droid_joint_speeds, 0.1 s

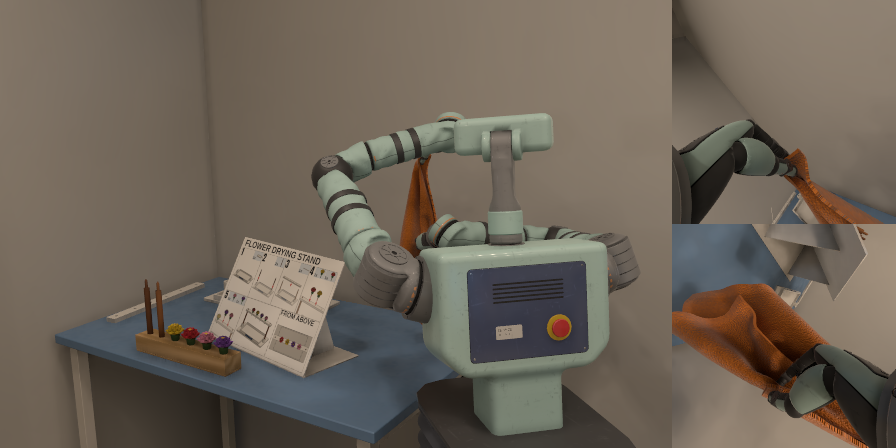R joints 87 31 -62 113 58 -129 43, 552 -33 286, 72 -63 -27, 62 77 -13, 1, tips 13 29 103, 13 49 104, 5 36 56. L joints 124 42 -62 99 92 -128 132, 537 12 514, 61 0 -79, -78 -20 -60, 0, tips 11 -35 106, 14 -48 107, 5 -38 52. Torso joints 221. Base. Camera -1205 565 746, 96 -18 -21, -19 -98 -2

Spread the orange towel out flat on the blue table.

[0.00, 0.00, 0.00, 0.00, 0.00, 0.00, 0.00, 1.00, -0.001, -0.013, 0.009, -0.001, 0.011, 0.002, 0.000, 0.000, 0.000, 0.00, 0.00, 0.00, 0.00, 0.00, 0.00, 0.00, 1.00, 0.000, 0.000, 0.000, 0.000, 0.000, 0.000, 0.000, 0.000, 0.000, 0.000, 0.000, 0.000, 0.00]
